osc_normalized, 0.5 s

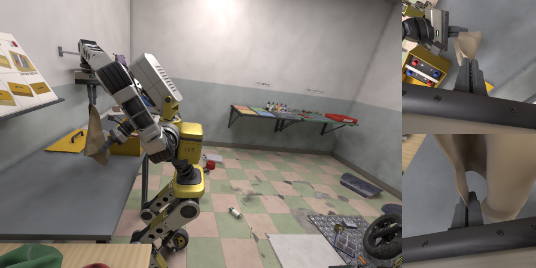R 348 63 965, 65 40 -64, 52 -86 0, 2. L 370 67 1192, 0 0 -100, 89 45 0, 2. Base. Camera -33 876 1400, -9 -93 -35, -99 5 13

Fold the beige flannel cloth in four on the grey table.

[0.002, -0.002, 0.084, -0.042, 0.067, 0.021, 1.00, 0.118, 0.055, -0.038, 0.000, -0.001, -0.023, 0.95, 0.000, 0.000, 0.000]
